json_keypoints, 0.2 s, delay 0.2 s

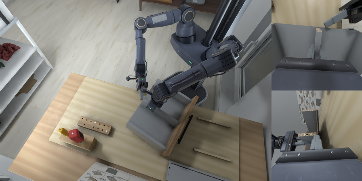R 663 107 81, 53 84 -10, 8 -17 -98, 0. L 658 200 115, 8 -17 -98, -92 -40 0, 15. Base. Camera 947 489 988, -27 -43 -86, -83 56 -2
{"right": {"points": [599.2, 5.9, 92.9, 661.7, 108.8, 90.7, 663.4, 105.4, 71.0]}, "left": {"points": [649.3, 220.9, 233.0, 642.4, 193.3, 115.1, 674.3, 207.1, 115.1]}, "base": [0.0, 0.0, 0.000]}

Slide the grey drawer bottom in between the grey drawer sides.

{"right": {"points": [613.8, -26.7, 100.3, 676.0, 76.3, 97.9, 677.7, 72.8, 77.8]}, "left": {"points": [648.6, 222.4, 236.1, 648.7, 197.3, 118.4, 667.1, 205.2, 118.4]}}
